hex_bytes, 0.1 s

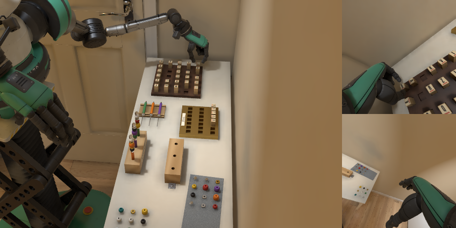R -255 557 591, -1 100 0, 95 1 -31, 96, tips 15 -12 123, 21 106 124, 4 106 125, -13 107 122, -28 104 102. L 113 979 1449, 1 100 0, -100 1 9, 12, tips 15 -28 124, 15 -67 126, 6 -43 74, -10 -40 66, -22 -39 60. Base. Camera 1036, 0 66 75, 100 0 0

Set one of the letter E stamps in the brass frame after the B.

8008008008008008000008008008008008008008008008008008008008008008008037FC82B800800800E03800800800800800800800800800800800800800800800800800800
